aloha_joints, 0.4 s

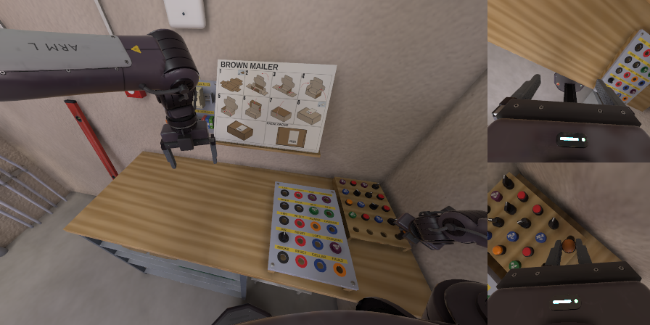R joints 64 110 -105 104 -30 -28 -37, 284 -673 125, 23 -51 -83, -91 -42 0, 27. L joints 131 14 -120 86 -75 41 157, 513 65 401, 0 0 -100, 0 -100 0, 110. Torso joints 871. Base. Camera 135 -18 737, 71 -13 -69, -18 -98 0
[2.291, 0.237, -2.089, 1.501, -1.313, 0.715, 2.742, 1.00, 1.126, 1.918, -1.828, 1.808, -0.531, -0.497, -0.651, 0.25, 0.871, 0.000, 0.000, 0.000]

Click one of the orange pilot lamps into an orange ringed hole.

[2.289, 0.233, -2.091, 1.495, -1.312, 0.716, 2.740, 1.00, 1.147, 1.835, -1.678, 1.890, -0.794, -0.433, -0.603, 0.00, 0.871, 0.000, 0.000, 0.000]
